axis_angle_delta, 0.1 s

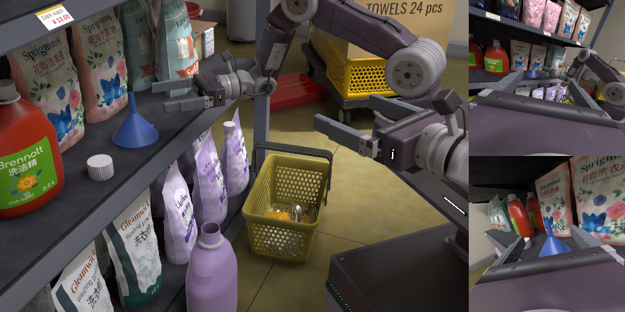R 542 -496 603, 100 0 0, 0 -100 0, 110. L 369 43 782, 26 -96 -7, -97 -26 1, 110. Camera 799 667 1154, -31 -80 -52, -93 36 0

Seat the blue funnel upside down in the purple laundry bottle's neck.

right position: 1.8 -0.2 -0.6
left position: 0.0 0.0 0.0; rotation: -0.78 -0.62 -0.09 0.1
